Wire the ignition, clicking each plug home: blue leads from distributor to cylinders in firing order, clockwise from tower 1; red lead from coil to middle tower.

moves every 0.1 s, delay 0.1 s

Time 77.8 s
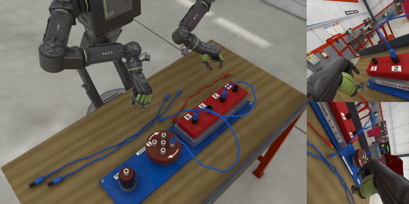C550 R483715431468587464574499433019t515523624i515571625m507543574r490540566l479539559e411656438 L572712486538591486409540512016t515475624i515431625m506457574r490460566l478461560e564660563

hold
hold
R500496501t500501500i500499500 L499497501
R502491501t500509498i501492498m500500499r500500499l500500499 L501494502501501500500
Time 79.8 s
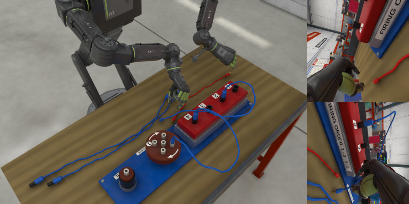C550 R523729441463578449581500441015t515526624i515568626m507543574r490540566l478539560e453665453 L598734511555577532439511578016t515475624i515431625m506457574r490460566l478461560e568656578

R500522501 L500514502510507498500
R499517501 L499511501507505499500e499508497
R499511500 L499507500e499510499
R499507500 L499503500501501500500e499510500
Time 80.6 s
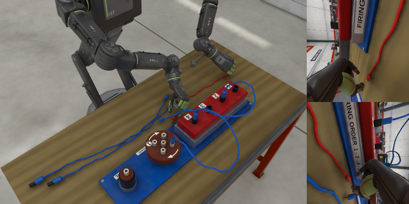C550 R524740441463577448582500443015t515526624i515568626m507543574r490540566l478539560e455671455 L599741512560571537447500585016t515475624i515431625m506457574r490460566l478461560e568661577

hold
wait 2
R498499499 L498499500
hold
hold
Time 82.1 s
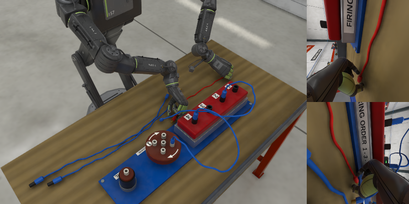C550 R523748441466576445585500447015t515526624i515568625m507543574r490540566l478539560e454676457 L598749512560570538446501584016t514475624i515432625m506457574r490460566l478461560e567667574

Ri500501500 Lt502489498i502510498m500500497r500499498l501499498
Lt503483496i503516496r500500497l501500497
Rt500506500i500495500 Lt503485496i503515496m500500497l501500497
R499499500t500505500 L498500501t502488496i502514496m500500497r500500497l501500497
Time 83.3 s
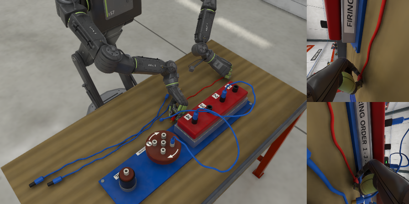C550 R523748441466576445585500447003t515533625i516559626m507543574r490540566l479539559e454675456 L598749513560571538446500584004t515466623i516440624m507456564r490459558l479460552e567666575

Rt500504499i500497499m500499500r500500501l500500501
Rt500498501i499503501m500500502
Rt500495500i500505500 Lt500493498i500507498m500499500r499499499l500499499
Rt500494500i499506500
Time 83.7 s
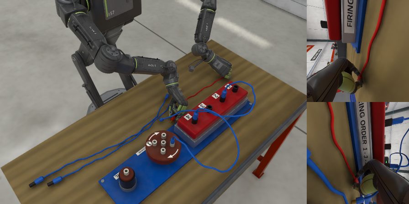C550 R523748441466576445585500447005t515532625i515561626m507543574r490540566l479539559e454675457 L598749512560571538446500584004t515466624i516440625m507456563r490459557l478459552e567666575

Rt500490499i499510499
Rt500495500i499507500
Ri500503500
Rt500501500
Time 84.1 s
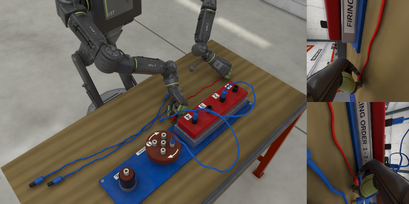C550 R523748441466576445585500447016t515524625i515567625m507543574r490540566l479539560e454675456 L598749512560571538446500584004t515466623i516440625m507455563r490458556l478458551e567666575

R499498500i500502500
R499497500500501499500
R499495500500504497500i500503500
R499493500501507495500
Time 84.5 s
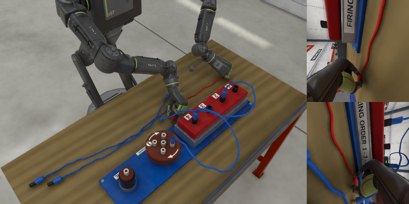C550 R523747441466577446583498445016t515525624i515568625m507543574r490540566l479539560e454675456 L598749512560571538446500584004t515466623i516440625m507455563r490458556l478458551e567666575

R499491500501511493500
R498489499501514491500e504499502
R498487499502516490500i500499500e503498501
R498485498502517490500e503498501
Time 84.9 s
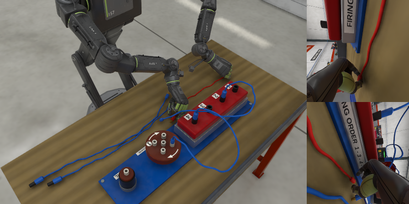C550 R523743441466583455570490429017t515525624i515570625m507543574r490540566l479539560e455675457 L598749512560571538446500584004t515466623i516440625m507455563r490458556l478458551e567666575

R497484498501517490500
R497483498501516490500
R496483498502516490500
R495483498502517490500
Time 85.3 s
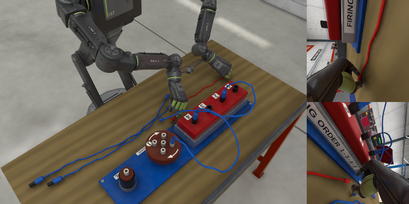C550 R522737440469589465548483414016t515525624i515569625m507543574r490540566l479539560e455674456 L598749512560571538446500584004t515466623i516440625m507455563r490458556l478458551e567666575

R493484498501517490500
R492484497501517489500
R491485496501516489500
R490486496502516490500
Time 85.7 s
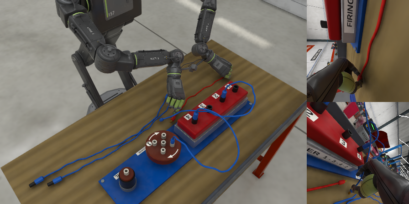C550 R520731439475593473525479405016t515525624i515569625m507543574r490540566l479539560e453674455 L598749512560571538446500584004t515466623i516440625m507455563r490458556l478458551e567666575

R488488496502516490500e496498496
R486491495502517490500
R485495494501517490500
R484500494502516490500
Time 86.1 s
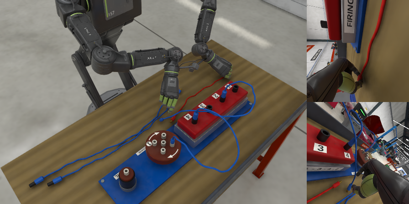C550 R515727437486597481495480402016t515525624i515569625m507543574r490540566l479539560e449675453 L598749512560571538446500584004t515466623i516440625m507455563r490458556l478458551e567666575

R485503494502516490500
R486506496502517490500
R489508497501517490500
R491508497501516489500
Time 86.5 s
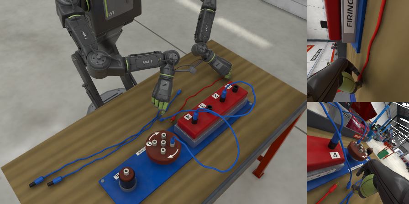C550 R510730435497599486468486406016t515525624i515569625m507543574r490540566l479539560e445680452 L598749512560571538446500584004t515466623i516440625m507455563r490458556l478458551e567666575

R492507498502516489500
R493507499502516490500e496509502
R495507499501516491500e499506502
R496506500501514491500
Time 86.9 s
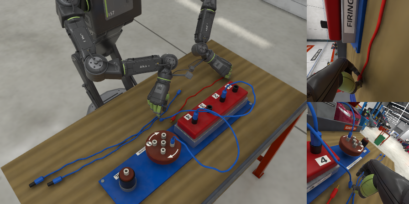C550 R508733435509599487444494417016t515525624i515569625m507543574r490540566l479539560e442684452 L598749512560571538446500584004t515466623i516440625m507455563r490458556l478458551e567666575

R497504500501511493500
R498502500501507495500
R499502500
R499501500500501499500
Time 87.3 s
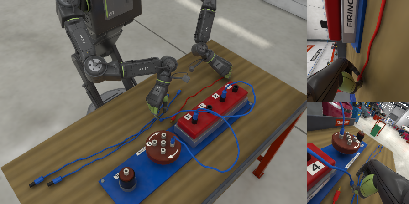C550 R507735435515598487435500424016t515525624i515569625m507543574r490540566l479539560e441686453 L598749512560571538446500584004t515466623i516440625m507455563r490458556l478458551e567666575

hold
hold
hold
R500503502
R501508502501499501500
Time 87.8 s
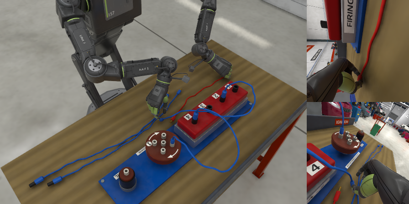C550 R508736435515598487435500424016t515525624i515569625m507543574r490540566l479539560e442686453 L598749512560571538446500584004t515466623i516440625m507455563r490458556l478458551e567666575

R501514501502499502500
R500518500502499503500
R499515501502499502500
R498509501
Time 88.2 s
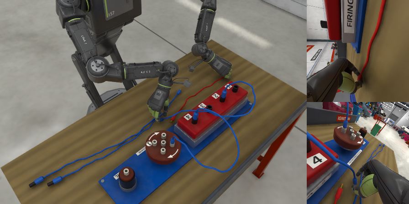C550 R508743435512599490436500423016t515525624i515569625m507543574r490540566l479539560e443689455 L598749512560571538446500584004t515466623i516440625m507455563r490458556l478458551e567666575

hold
R499500500500500500500
hold
hold
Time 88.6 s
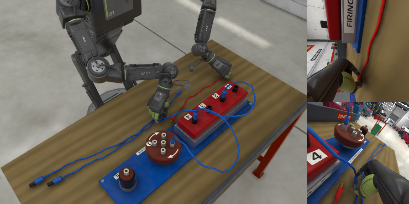C550 R508744435511599491436500423016t515525624i515569625m507543574r490540566l479539560e443689456 L598749512560571538446500584004t515466623i516440625m507455563r490458556l478458551e567666575

Rt500505500i500495500
hold
Rt500505500i500495500
Rt500504500i500495500
Rt500504500i500495500
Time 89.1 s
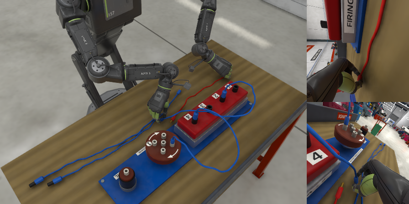C550 R508744435512599490436500423009t515530624i515564626m507543574r490540566l479539560e443689456 L598749512560571538446500584004t515466623i516440625m507455563r490458556l478458551e567666575

Rt500504500i500494500
Rt500505500i501494500
Rt500504499i501495499
Rt501511496i502489495m500500498r500500498l500500498
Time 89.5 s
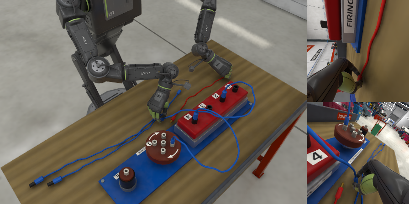C550 R508744435512599490436500423004t515533625i515560626m507543574r490540566l479539560e443689456 L598749512560571538446500584004t515466623i516440625m507455563r490458556l478458551e567666575

Rt502518493i503482492m500500497r500500497
Rt502520492i503481492m500500497l501500497
Rt502520493m500500497r500500497
Rm500500497r500500497l501501497
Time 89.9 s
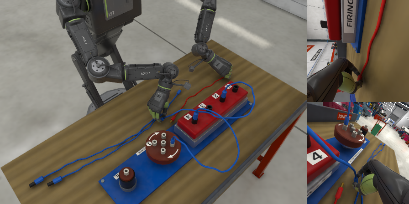C550 R508744435511599490436500423002t515534624i516559625m507544571r490540563l479539557e443689456 L598749512560571538446500584004t515466623i516440625m507455563r490458556l478458551e567666575

Rm500500497
Rm500500497r500500497l500500498
Rm500500497r500500497l500500498
hold
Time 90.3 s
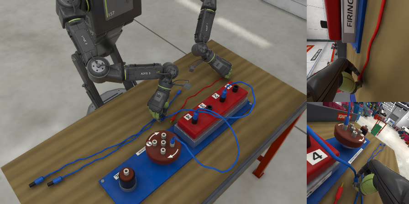C550 R508744435512599490436500423002t515534624i516559625m507544567r491540560l479540554e443689456 L598749512560571538446500584004t515466623i516440625m507455563r490458556l478458551e567666575

R498498500t502523491i504478491m500500497r499501498l500501498
R498493500t503529488i505473487m500500497r499501498l500501498
R499486500t504529487i506472486
R499473500499500499500t504530487i504471486m500501498r500501499l500501499
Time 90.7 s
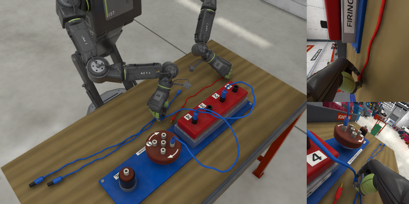C550 R508741435512599490436500423002t514534624i517558625m507544564r490541557l479541552e443688455 L598749512560571538446500584004t515466623i516440625m507455563r490458556l478458551e567666575

R499461500497501498500e500483492
R499452498496502497500e501470487
R498447496495502497500t505530487r500501499e502455483
R497445493494502496500e500448483
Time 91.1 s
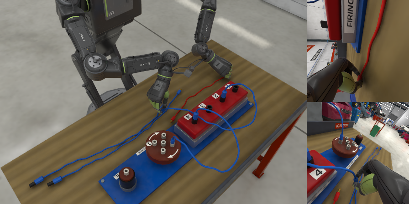C550 R508722434515598485435498424002t514534624i517558625m507545563r490542557l478542551e443676449 L598749512560571538446500584004t514466623i516440625m507455563r490458556l478458551e567666575

R496445489493503495500e498449487
R497449482492503494500e495460491
R497453473492503494500e493464493
R497462464492503494500e491470494 Le500497497
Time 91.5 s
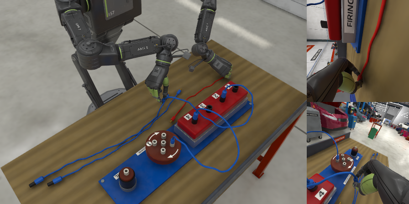C550 R508700426522593472431495427002t514534624i517558625m507545563r490542556l478542551e440657444 L598749512560571538446500584004t514466623i516440625m507455563r490458556l478458551e567666575

R497471455491503493500e489480495 Lt502494499i501508498r500499500
R497484450491503493500t506530487r500501500e491493496
R496495447491503493500e492502496
R496507448491503494500 Lt501492498
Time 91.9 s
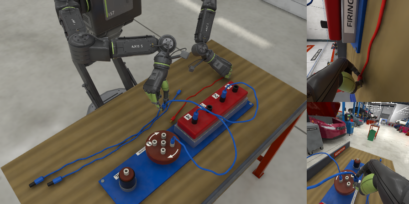C550 R507692404530587460427493432002t515534624i517558625m507545563r490543556l478542551e436652442 L598749512560571538446500584004t515466624i516440625m507455563r490457556l478458551e567665574

R497517451492502495500
R498527459493502495500
R498531468494501496500
R498531481496501497500
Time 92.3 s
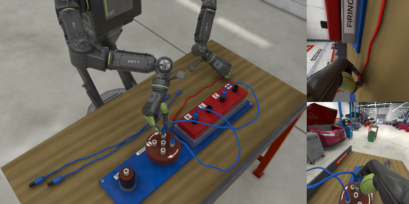C550 R506702385534580450424491435002t515534624i517558625m507545563r490543556l478542551e436658443 L598749512560571538446500584004t515466624i516440625m507455563r490457556l478458551e567665574

R499527491497500498500t507530486
R499520497
R499512500
R499505501
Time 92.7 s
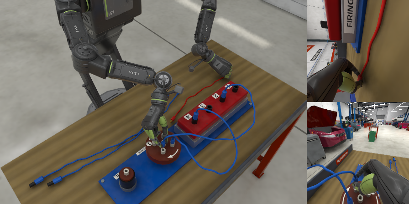C550 R506711382535578448424491435002t516535624i517559625m507545563r490543556l478542551e436664444 L598749512560571538446500584004t515466624i516440625m507455563r490457556l478458551e567665574

hold
hold
Rt504529487
hold
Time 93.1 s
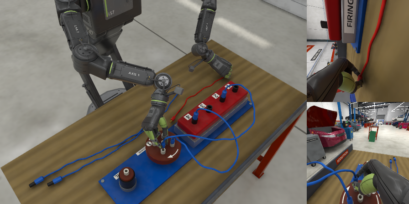C550 R506711382535578448424491435002t517535624i517559625m507545563r490543556l478542551e436664444 L598749512560571538446500584004t515466624i516440625m507455563r490457556l478458551e567665574

hold
hold
R500499502
hold
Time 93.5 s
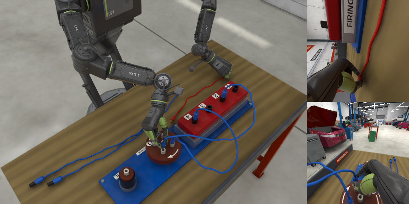C550 R506711382535578448424491435002t517535624i517559625m507545563r490543556l478542551e437664444 L598749512560571538446500584004t515466624i516440625m507455563r490457556l478458551e567665574

hold
hold
R499501501498500499500
R500504502497500499500
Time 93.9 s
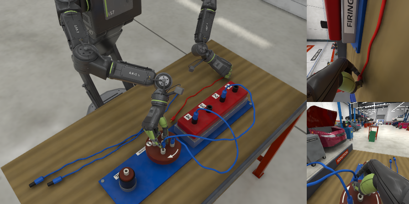C550 R507712383535577447424490436002t517535624i517559625m507545563r490543556l478542551e437665444 L598749512560571538446500584004t515466624i516440625m507455563r490457556l478458551e567665574

R499506502
R499505501499500500500
R499505501
R499506501
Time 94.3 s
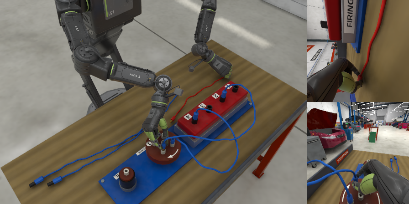C550 R507715383535576446424489436002t517535624i517559625m507545563r490543556l478542551e437666444 L598749512560571538446500584004t515466624i516440625m507455563r490457556l478458551e567665574

hold
hold
hold
hold
R499501501t504534483i506467482
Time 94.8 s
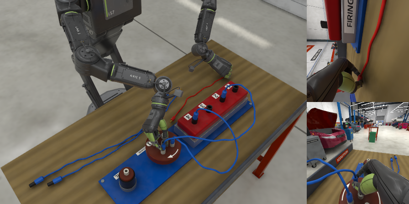C550 R507716383535576446424489436002t517535624i517559625m507545563r490543556l478542551e437667445 L598749512560571538446500584004t515466624i516440625m507455563r490457556l478458551e567665574

R499503501t506541476i508460474
R499503501t506542475i509459473
R499502501t506543475i510458473
R500504502 Lt500492498i501509498
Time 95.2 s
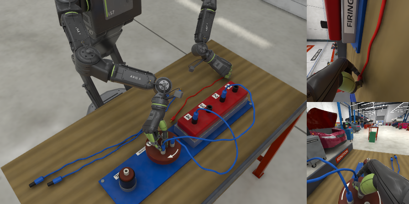C550 R507717383535576446424489436001t517536624i516559625m507545563r490543556l478542551e437668445 L598749512560571538446500584004t515466624i516440625m507455563r490457556l478458551e567665574

R500507502
R499509502
R499511502t505541476i510456471
hold
